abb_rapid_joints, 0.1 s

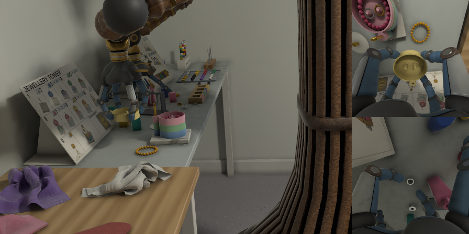R joints 62 80 -118 86 81 -61 -81, 656 -471 25, 0 0 -100, -34 94 0, 50, tips 0 -35 164, 146 0 157, 0 35 164, -146 0 157. L joints 39 75 -106 112 69 -81 22, 577 92 126, 1 0 -100, -57 82 -1, 84, tips 0 51 178, 52 0 178, 0 -52 178, -52 0 178. Torso joints 415. Base. Camera 173 1620 566, 14 -95 -29, -99 -12 -9
T_ROB_R: MoveAbsJ [62.0,79.8,-118.2,86.0,80.5,-61.4,-80.7], vmax, fine, tool0;
T_ROB_R: g_MoveTo 49.7;
T_ROB_R: Set_thumb [0.0,-34.6,164.2];
T_ROB_R: Set_index [146.2,0.1,157.2];
T_ROB_R: Set_middle [0.2,34.7,164.3];
T_ROB_R: Set_ring [-146.4,0.0,157.0];
T_ROB_L: MoveAbsJ [38.9,75.2,-106.1,112.4,69.0,-81.1,21.8], vmax, fine, tool0;
T_ROB_L: g_MoveTo 83.5;
T_ROB_L: Set_thumb [0.0,51.2,178.0];
T_ROB_L: Set_index [51.7,-0.3,178.1];
T_ROB_L: Set_middle [0.0,-51.9,178.3];
T_ROB_L: Set_ring [-51.5,-0.1,178.1];
Set_torso [414.7];
Set_base [0.0,0.0,0.0];

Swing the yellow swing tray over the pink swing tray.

T_ROB_R: Set_thumb [0.0,-34.7,164.8];
T_ROB_R: Set_middle [0.2,34.6,164.8];
T_ROB_R: Set_ring [-146.8,0.0,156.5];
T_ROB_L: MoveAbsJ [38.4,77.0,-103.5,119.5,71.7,-85.0,29.0], vmax, fine, tool0;
T_ROB_L: g_MoveTo 69.0;
T_ROB_L: Set_thumb [0.0,26.2,169.0];
T_ROB_L: Set_index [15.2,0.7,163.6];
T_ROB_L: Set_middle [0.0,-14.9,163.3];
T_ROB_L: Set_ring [-15.0,-0.1,163.5];
